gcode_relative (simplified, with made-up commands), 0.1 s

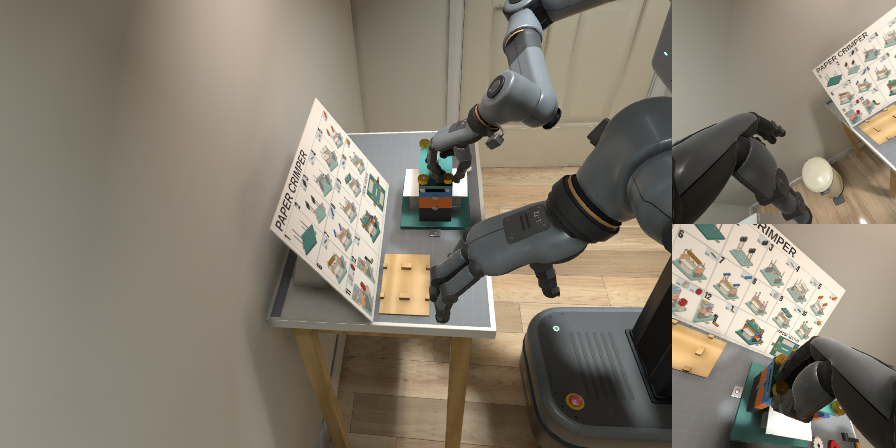R 497 -42 943, 0 1 -100, 94 -35 0, 17, tips 16 29 123, 25 62 124, 6 62 125, -14 42 57. L 479 426 1159, 0 0 -100, -100 -1 0, 96, tips 17 13 122, 29 -106 123, 6 -107 125, -18 -107 121. Base. Camera 563 774 1609, 17 -70 -69, -99 -10 -14

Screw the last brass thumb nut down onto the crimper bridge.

T1 G91 G1 X0.0 Y0.0 Z0.0 A0.0 B0.0 C0.0 S19.0
T1 M100 (thumb) -0.3 -5.0 0.6
T1 M100 (index) 0.0 2.8 0.5
T1 M100 (middle) 0.0 2.8 0.6
